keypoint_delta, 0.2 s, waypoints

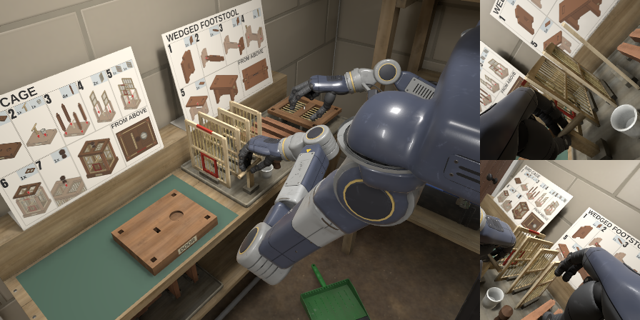R 150 558 940, -54 84 7, -83 -55 11, 54, tips 15 13 124, 24 81 125, 6 81 125, -10 40 66, -21 39 60. L -5 659 825, -48 88 8, 67 42 -61, 6, tips 15 -37 124, 21 -59 125, 4 -58 126, -13 -52 122, -27 -55 109. Base. Camera 751, -3 61 79, 100 5 0

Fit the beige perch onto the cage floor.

R501499500496498502503503502t500500500i500500500m501500500r500500499l500500500 L499487499497498506505503499t502486495i500506498m500505498r500501499l500500500 B500500500
